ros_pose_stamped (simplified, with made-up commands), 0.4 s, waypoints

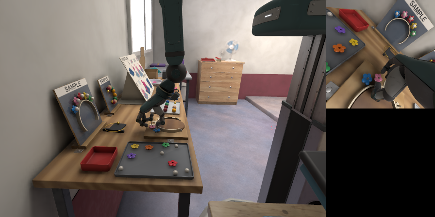R 487 35 17, -11 -5 -99, 99 10 -12, 18, tips 17 23 106, 17 69 108, 6 43 70. Base. Camera 340 659 327, 15 -93 -34, -99 -17 1
pose: {position: {x: 0.4873, y: 0.0348, z: 0.0175}, orientation: {x: -0.668, y: -0.742, z: 0.054, w: 0.026}}
gripper: {position: 0.0179}
thumb: {thumb_x: 0.0165, thumb_y: 0.0231, thumb_z: 0.1059}
index: {index_x: 0.0170, index_y: 0.0690, index_z: 0.1078}
middle: {middle_x: 0.0061, middle_y: 0.0431, middle_z: 0.0703}
base: {forward: 0.0000, left: 0.0000, turn_left: 0.000}

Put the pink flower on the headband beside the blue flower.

pose: {position: {x: 0.4784, y: 0.0517, z: 0.0369}, orientation: {x: -0.652, y: -0.756, z: 0.054, w: 0.023}}
gripper: {position: 0.0175}
thumb: {thumb_x: 0.0166, thumb_y: 0.0238, thumb_z: 0.1061}
index: {index_x: 0.0167, index_y: 0.0695, index_z: 0.1073}
middle: {middle_x: 0.0060, middle_y: 0.0431, middle_z: 0.0723}
base: {forward: -0.0002, left: 0.0000, turn_left: 0.000}
